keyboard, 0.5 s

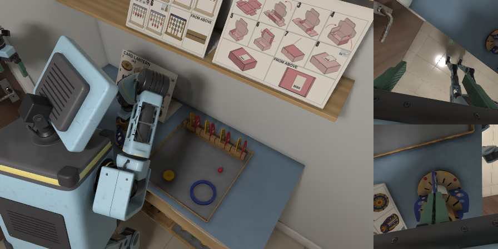R -268 986 843, 0 100 0, -58 0 -81, 3. L -747 695 889, -1 100 0, 97 1 -26, 110. Base. Camera 1157, 0 76 65, 100 0 0

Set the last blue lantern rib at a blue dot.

R> a8 w5 x3
